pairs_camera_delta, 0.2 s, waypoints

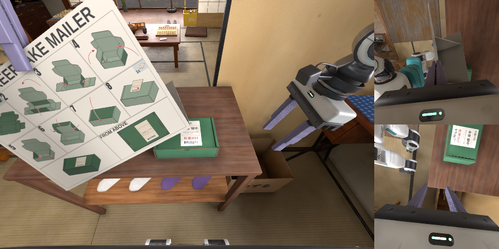R 247 33 425, -21 61 76, -3 -78 62, 60. L -300 -112 274, 7 89 45, -6 -45 89, 3. Base. Head 0 50. Camera 1276, 0 -64 -77

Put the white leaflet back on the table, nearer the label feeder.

R: position x=+0 y=+0 z=+0 rotation rx=-0.2 ry=-0.2 rz=-0.1 | L: position x=-80 y=+2 z=+123 rotation rx=-5.1 ry=-6.2 rz=+19.7 grip=-3 | base forward=+0 left=+0 turn_left=+0.0 | head pan=-0.2 tilt=-0.1
